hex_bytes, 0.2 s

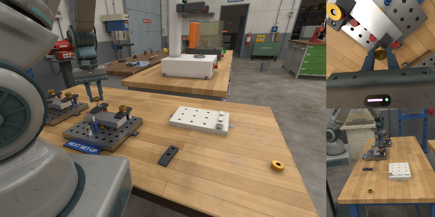R -273 230 582, 1 100 0, -90 1 -43, 26. Base. Camera 342, -1 44 90, 100 3 0

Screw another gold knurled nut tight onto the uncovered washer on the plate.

8018008047F77F9801FFF800800800
